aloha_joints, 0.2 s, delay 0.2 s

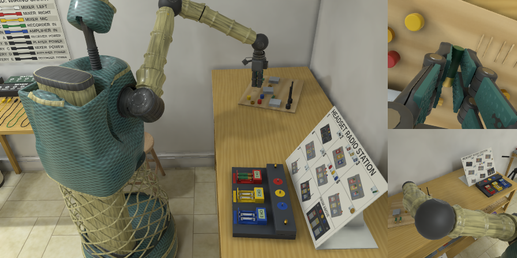R joints 130 -14 -54 103 53 -62 16, 672 -519 82, 1 0 -100, 99 12 1, 13. Torso joints 512. Base. Camera -880 -1000 901, 71 41 -57, 47 -88 -5
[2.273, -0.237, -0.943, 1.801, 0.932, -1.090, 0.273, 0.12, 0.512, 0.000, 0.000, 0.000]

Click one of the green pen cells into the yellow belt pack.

[2.368, -0.197, -0.984, 2.000, 0.894, -1.004, 0.051, 0.07, 0.512, 0.000, 0.000, 0.000]
